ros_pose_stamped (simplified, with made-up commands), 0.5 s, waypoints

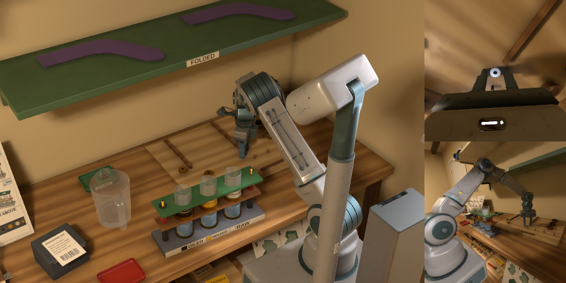R 616 -95 20, 0 0 -100, 62 -78 0, 36. Base. Camera -764 872 1328, 68 -41 -60, -53 -85 -1
pose: {position: {x: 0.6163, y: -0.0945, z: 0.0201}, orientation: {x: 0.944, y: 0.329, z: -0.001, w: 0.002}}
gripper: {position: 0.0360}
base: {forward: 0.0000, left: 0.0000, turn_left: 0.000}

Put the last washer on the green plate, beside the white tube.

pose: {position: {x: 0.6162, y: -0.0950, z: 0.0201}, orientation: {x: 0.945, y: 0.328, z: -0.001, w: 0.002}}
gripper: {position: 0.0174}
